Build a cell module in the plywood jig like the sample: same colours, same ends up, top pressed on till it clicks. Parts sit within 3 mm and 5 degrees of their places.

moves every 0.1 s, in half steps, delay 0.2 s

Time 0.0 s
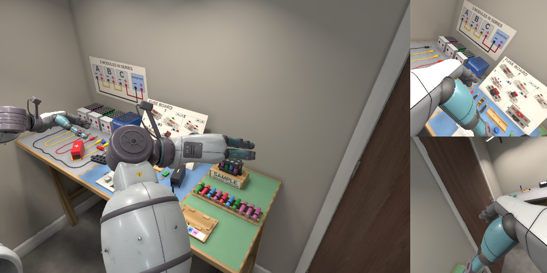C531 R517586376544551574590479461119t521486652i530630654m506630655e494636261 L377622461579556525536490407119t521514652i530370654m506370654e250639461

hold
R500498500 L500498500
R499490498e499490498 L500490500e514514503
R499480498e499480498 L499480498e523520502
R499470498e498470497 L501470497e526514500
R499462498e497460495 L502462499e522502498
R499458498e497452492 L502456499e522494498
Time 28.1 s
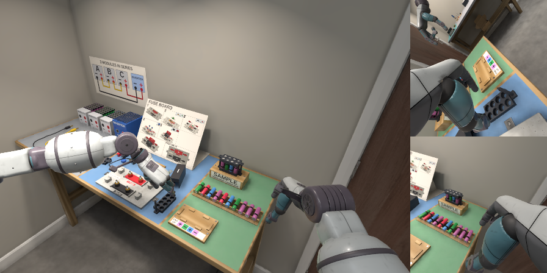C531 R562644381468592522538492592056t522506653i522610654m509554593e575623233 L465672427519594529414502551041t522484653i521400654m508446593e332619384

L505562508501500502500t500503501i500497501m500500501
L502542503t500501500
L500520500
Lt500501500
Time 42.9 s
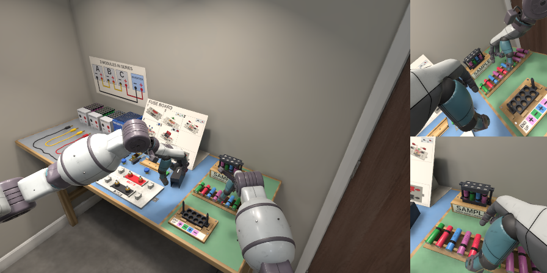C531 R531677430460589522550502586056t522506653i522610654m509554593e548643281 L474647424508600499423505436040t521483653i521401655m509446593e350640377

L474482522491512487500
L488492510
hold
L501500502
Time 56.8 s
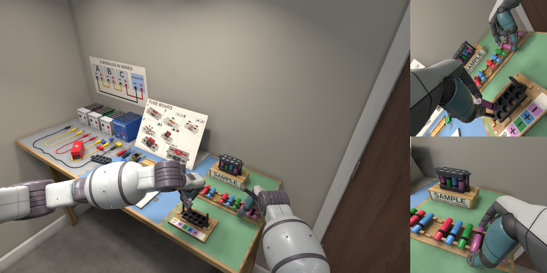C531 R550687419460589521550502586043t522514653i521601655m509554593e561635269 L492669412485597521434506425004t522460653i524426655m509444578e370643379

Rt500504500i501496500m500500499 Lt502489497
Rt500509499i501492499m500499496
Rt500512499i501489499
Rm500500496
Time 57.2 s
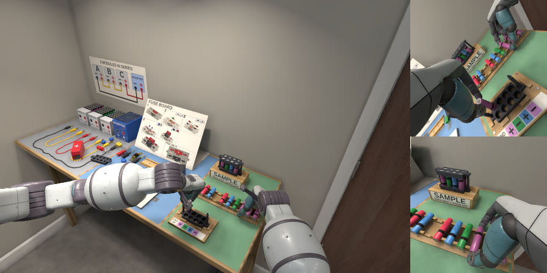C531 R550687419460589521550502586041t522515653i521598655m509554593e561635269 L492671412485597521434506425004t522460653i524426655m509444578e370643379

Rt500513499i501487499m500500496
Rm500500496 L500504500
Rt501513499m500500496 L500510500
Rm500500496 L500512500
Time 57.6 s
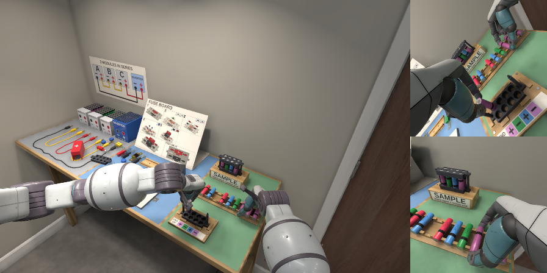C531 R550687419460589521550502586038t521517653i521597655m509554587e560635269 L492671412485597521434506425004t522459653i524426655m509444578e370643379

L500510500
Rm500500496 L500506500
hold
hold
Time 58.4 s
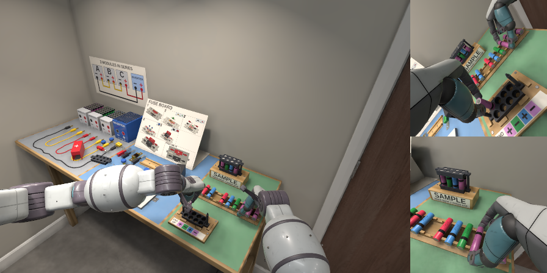C531 R550686419460589521550502586038t521517653i521597655m509554580e561635269 L492673412485597521434506425004t521459653i524426655m509444578e370644378

R480436499493514519500 Li500499500
R471458499492520524500 Lt501501500i500499500
R466480498489524528500 Lt500505500i499495500m500500501
R466482498491524530500 L500498500t500509500i498490499m500500502
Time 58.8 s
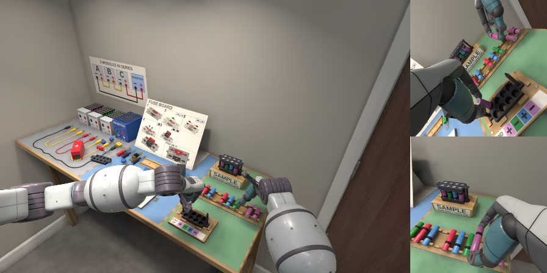C531 R548672419456587522556507583039t521517653i521597655m509555579e563631269 L492673412485597521433506426007t521461653i524424655m509444578e369644378

R467480497491524530500 L500488500t500511500i498488500m500501505
R466484495489524528500 L500480500m500502510
R466482495489524528500 L500468500m500500507
R466484495489524528500 L499458503501500497500m500500505
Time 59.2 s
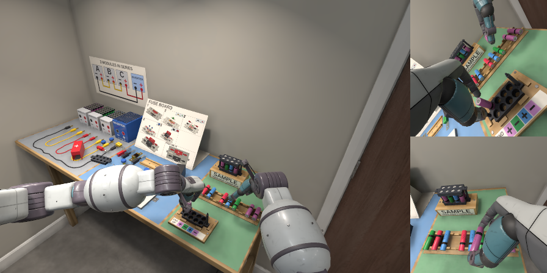C531 R539667418441577526567528569039t521517653i521597655m509555579e561634271 L492672412485597521433506426021t521471653i522414655m509445582e370643379

R467484497489524528500 L497448507501500494500m500500503
R466484498489522528500 L493444512502500489500m500500503e483482514
R465484497491524530500e490510504 L489446516504502483500m500500503
R463484495491524530500 L485448521505502478500m500500503
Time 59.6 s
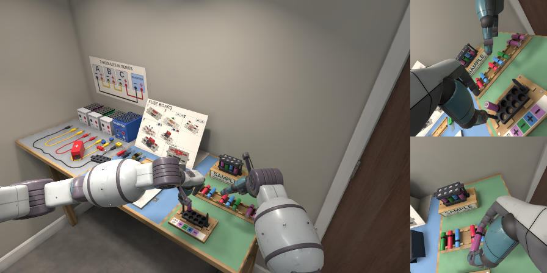C531 R532664418432566532570546554039t521517653i521597655m509555579e558637272 L492663413488597522433509426025t521473653i522411655m509445589e369641381

R463484495489524528500 L483450522505504475500
R465484497489522528500 L483452522505504475500
R465484497489524528500 L485452524505504475500
R465484497489524528500 L487452525505502475500
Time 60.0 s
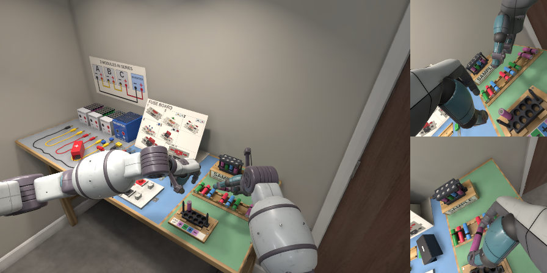C531 R524660417426554540567564538039t521517653i521597655m509555579e555640272 L490652417503597526434522428025t521473653i522411655m509446592e359639381

R463484495491524530500 L491452523505502475500
R465486494491522530500 L500458514505504475500
R468484494491520527500 L520464501505504478500
R469486496491518523500 L537474488504502483500e519512497
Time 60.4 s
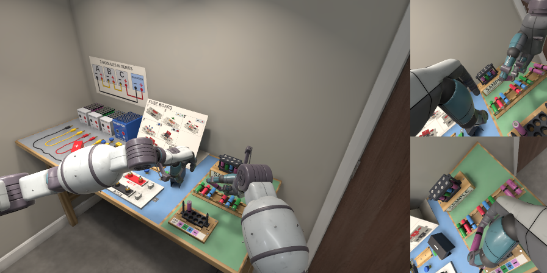C531 R517656417424541550557579522039t521517653i521597655m509555579e551644272 L488642422520593529438535430025t521473653i522411655m509446592e351638379

R477490498495514518500 L545488481e535514499
R487494499496510512500 L540498481502500496500e537512498
L532502484
L519502488
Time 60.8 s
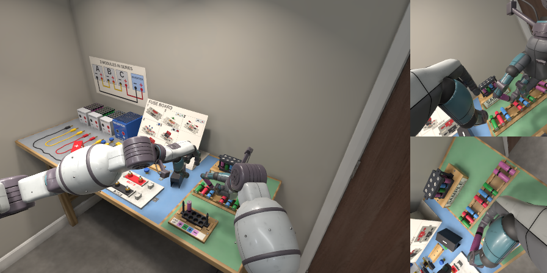C531 R511653416425533558547587511039t521517653i521597655m509555579e548647273 L496637420530590531440543432025t521473653i522411655m509446592e356641379

R498500501500500500500 L508500495
R498500501 L503500498
hold
hold
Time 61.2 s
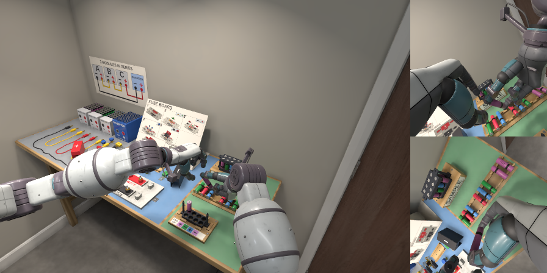C531 R511653416425532558546588510039t521517653i521597655m509555579e548647273 L499637418530590531441543432025t521473653i522411655m509446592e359642378

L513512501t500498500i500503500
L526524500497500499500t500495500i501506500
L531534499t500495500i501506500
L524530501t500495500i501506500
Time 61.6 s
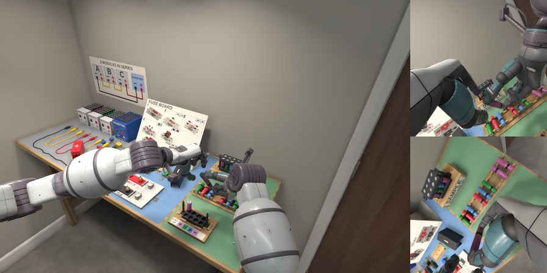C531 R511652416425532558546588510039t521517653i521597655m509555579e548647273 L501639418530590531441543432023t522472653i522412655m509446592e361643378

L513520501t500496500i501506500
Lt500496500i501506500
Lt499496500i500506500
Lt499496500i500506500
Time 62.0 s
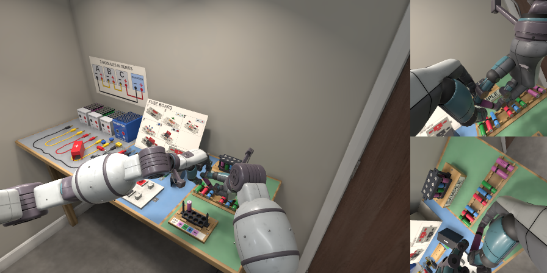C531 R511653416425532558546588510039t521517653i521597655m509555579e548647273 L505644418530590530441543432014t522467653i524420655m509445592e364645376

Lt500496500i501506500
Lt500495500i501506500
Lt500495500i500501500
Lt500496499i500505498
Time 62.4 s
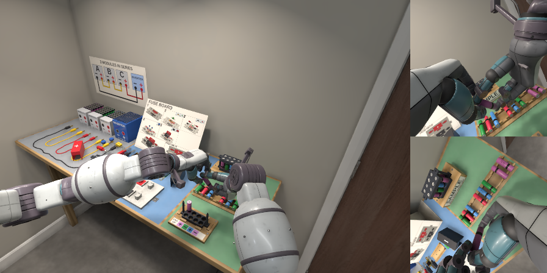C531 R511653416425532558546588510039t521517653i521597655m509555579e548647273 L505644418530590530441543432007t521463653i524426655m509445592e364645376

Lt501492497i501510496m500500497
Lt501489496i502514495m500501496
Li502513496
Lm500500496
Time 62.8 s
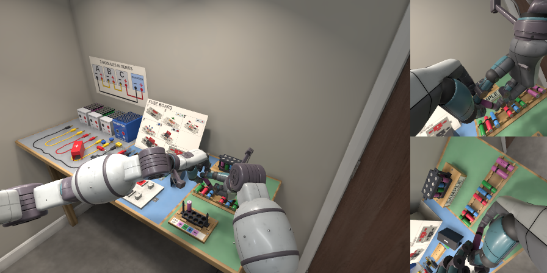C531 R511653416425532558546588510039t521517653i521597655m509555579e548647273 L505644418530590530441543432004t521461653i524428655m509446590e364645376

Lm500500496
Lm500500496
Rt500509499i501491499m500501500 Lm500500496
Rt500503500i500497500m500501500
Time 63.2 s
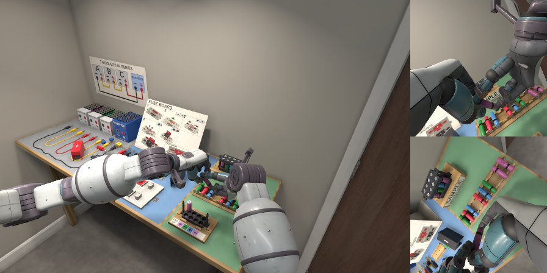C531 R511653416425532558546588510039t521517653i521597655m509555579e548647273 L505644418530590530441543432004t521461653i524428655m509446585e364645376

R499500498t500499500i500501500m500499500 L499500498m500500496
R497502499m500499500
R497502499t500499500i500501500 L496502498m500499497
R497502499i500501500
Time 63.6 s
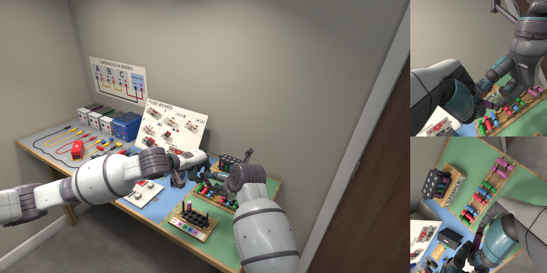C531 R511653416425532558546588510041t521516653i521599655m509555579e548647273 L505644418530590530441543432004t521461653i524428655m509446582e364645376

R498502497t500497500i500503500
Rt500493500i500507500m500500504 L499500498
R501500497t500490500i500510500m500500507
R512494490t500493500m500500507 L499500498
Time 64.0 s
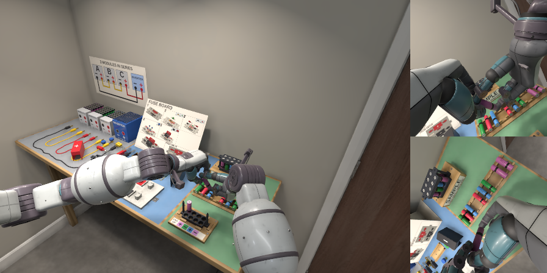C531 R510653416425532558546588510046t521512653i521602655m509555580e548648272 L505644418530590530441543432004t521461653i524428655m509445580e363645376

R528488477m500500508 L496500500
R551478460m500500507 L490504506500502500500
R566474451501498497500 L483508511
R557482466505490490500m500500503 L477510512500506504500
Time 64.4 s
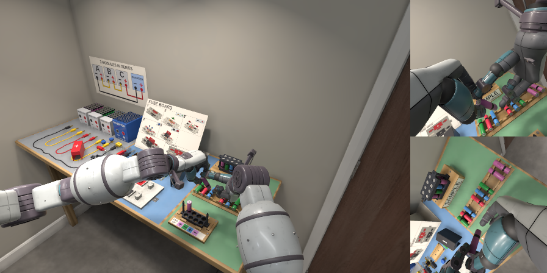C531 R516651411426532558546588510056t521506653i521610655m509554590e551647268 L504645418530590530441543432004t521461653i524428655m509445580e362645376

R540496491510482479500e528478484 L475510506503512508500
R513512520514476474500e515482505 L478508500503518512500e466466522
R497520535515476471500 L483508492502524515500
R485524540515476471500 L487504487504526517500
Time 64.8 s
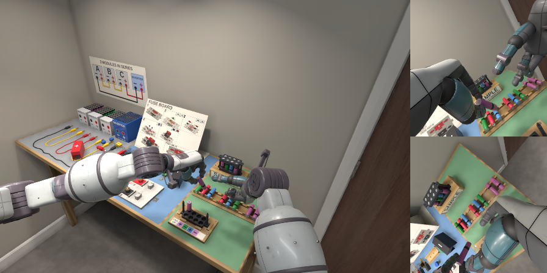C531 R524649407424537554553583518056t521505653i521610655m509554593e555644263 L500647419529591530435541436004t521461653i524428655m509445580e357643377

R487524539515478471500 L489506483504526517500t502488497m500499499
R486524537515476471500 L489504483504524517500
R486524537515476471500 L489504483504524517500
R485524540515478471500 L488506484504526517500
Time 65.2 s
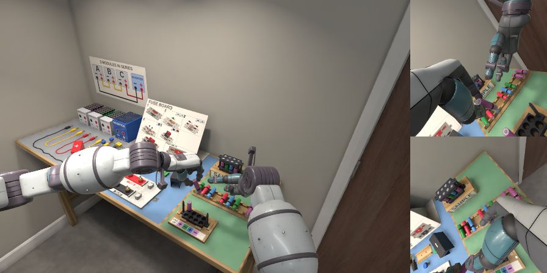C531 R522654415424547545563568537056t521505653i521610655m509554593e555642268 L497648416523593528420534450005t521461653i524428655m509444579e352635381

R484524541515478471500 L488506484504526517500
R485524540515478471500 L488506484504526517500
R486524537515478471500 L488504484504524517500
R484522539515478471500 L489504483504524517500
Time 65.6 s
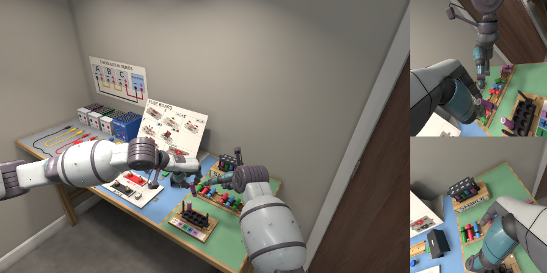C531 R519660423427558537567550555056t521505653i521610655m509554593e553641274 L494649413516595528409525466005t521461653i524428655m509444579e349629385

R484522539515476471500 L489504483504524517500
R484524539515476471500 L488506484502524518500
R484524539515478471500 L489506486501524516500
R483524537515478471500 L491506487501522513500
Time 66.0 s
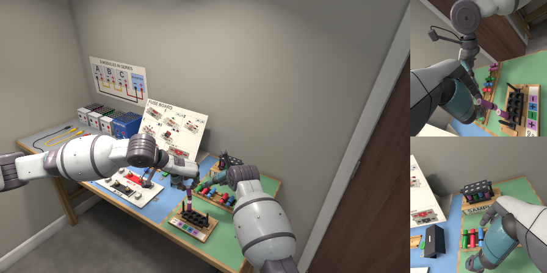C531 R516665430434569531564530571056t521505653i521610655m509554593e551640280 L492650409510595529403515483005t521461653i524428655m509444579e348623388

R485526536513478473500 L492506488502518511500
R487530535513480475500e490492525 L495512492503512508500
R486536530512482478500e490494521 L498516497500506504500
R492542517507488486500 L499514498
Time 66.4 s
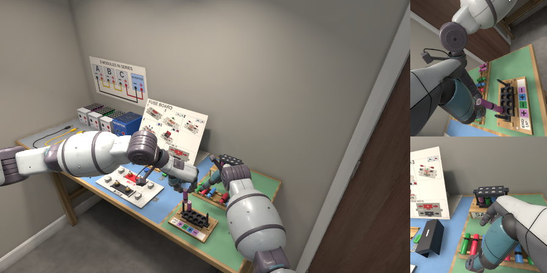C531 R513671438444578528556510583056t521505653i521610655m509554593e549638286 L490652407505595530400506498005t521461653i524428655m509444579e349619391

R497538507504496495500
R501522502
hold
R500498500
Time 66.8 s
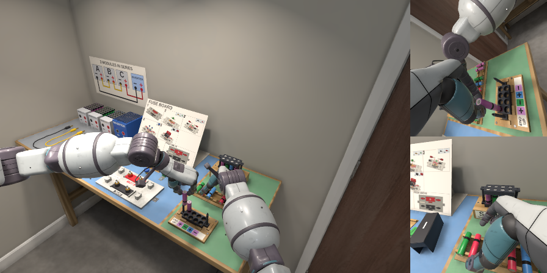C531 R512679441449581528550502587056t521505653i521610655m509554593e547638289 L489654407504595530400505499005t521461653i524428655m509444579e349619390

hold
hold
hold
R490506506t500503500i500498500 L504516500
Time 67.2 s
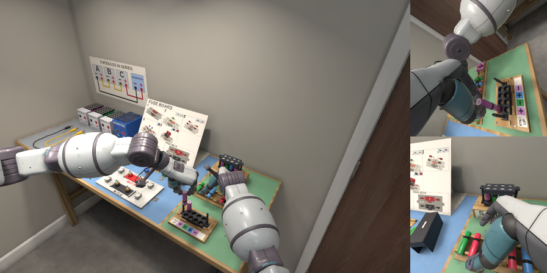C531 R512679441448581528550502586056t521505653i521610655m509554593e546639289 L489654407504595530400505499005t521461653i524428655m509444579e349619390

R477516512t501501500i501500500 L507536500e503510498
R466528517t501505500i501496500m500500499 L506554501e500516493
R465532520t500501500i500499500m500500501 L502558503
R470524519t500501500i500499500m499500500 L500550500
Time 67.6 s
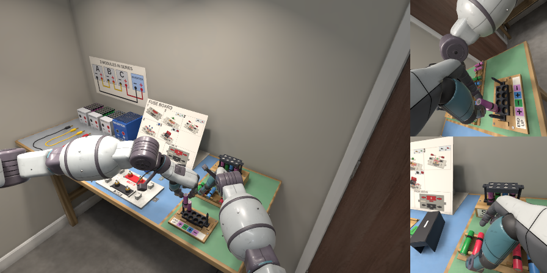C531 R508682443448581528550502586054t522507653i521608655m509554593e543641291 L490660407504595530400504499005t521461653i524428655m509444579e349621390

R479522511t500506500i500494500m500500498 L499544498
R490512504t499500500i500499500m500501500 L499524498
Rt500505500i500495500m500500499
Rt500498500i500502500m500500501 L500500500
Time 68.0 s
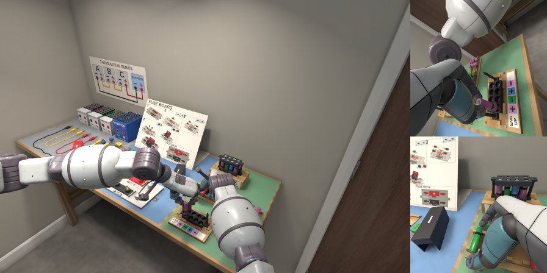C531 R503687446448581528550502586047t521511653i521604655m508554591e539642294 L490669407504595530400505499005t521461653i524428655m509444579e349624388

R500502500i500502500
Rm500500501
hold
Rt500503500i500496500
